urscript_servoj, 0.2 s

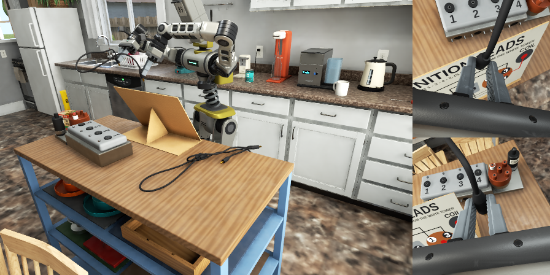R joints 112 50 -78 120 -107 79 59, 484 -138 1279, 76 19 -62, 24 -97 0, 17. L joints 141 44 -113 114 -79 68 54, 460 137 1244, 55 -14 -83, -25 -97 0, 17. Torso joints 480. Base. Camera 921 1332 1471, -50 -76 -41, -83 56 -3
servoj([1.9575, 0.8733, -1.3658, 2.0899, -1.8677, 1.3839, 1.0254]) # right
rq_move(216) # right
servoj([2.4538, 0.7667, -1.9676, 1.9904, -1.3875, 1.1878, 0.9380]) # left
rq_move(216) # left
set_torso([0.480])
set_base([0.000, 0.000, 0.0000])

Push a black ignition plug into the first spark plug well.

servoj([1.9293, 0.8674, -1.3797, 2.0716, -1.9107, 1.3530, 1.0175]) # right
rq_move(255) # right
servoj([2.4286, 0.7644, -1.9770, 1.9568, -1.4040, 1.1781, 0.9166]) # left
rq_move(254) # left
